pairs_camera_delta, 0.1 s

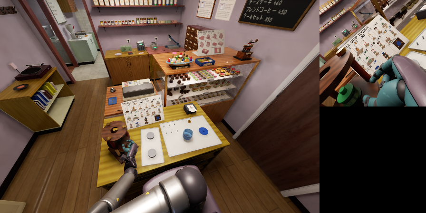R -250 270 783, -74 -20 64, 63 -54 56, 15, tips 15 26 124, 15 68 126, 7 44 74, -10 40 66, -22 39 59. Base. Camera 977, 0 -72 -70

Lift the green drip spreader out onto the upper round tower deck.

position x=-16 y=-9 z=+9 rotation rx=+1.0 ry=+0.4 rz=+0.3 grip=+1 thumb thumb_x=+0 thumb_y=-1 thumb_z=+0 index index_x=+0 index_y=-1 index_z=+0 middle middle_x=+0 middle_y=+0 middle_z=+0 ring ring_x=+0 ring_y=+0 ring_z=+0 little little_x=+1 little_y=+0 little_z=-1 | base forward=+0 left=+0 turn_left=+0.0
